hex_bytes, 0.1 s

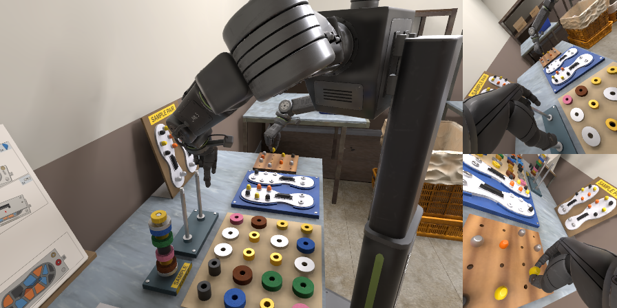R 182 515 1231, 1 100 0, -83 1 -56, 5, tips 13 26 104, 14 50 105, 5 37 56, -8 34 50, -18 33 46. L -63 334 631, 0 100 0, -14 0 -99, 38, tips 13 -5 104, 12 -73 105, 5 -36 63, -9 -33 55, -18 -33 50. Base. Camera 572, -1 40 92, 100 3 0

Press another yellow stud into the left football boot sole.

8E090F7E9800800800FFF8008008008008008008008008008008008008008008008048027FF80080080088F800800800800800800800800800800800800800800800800800800
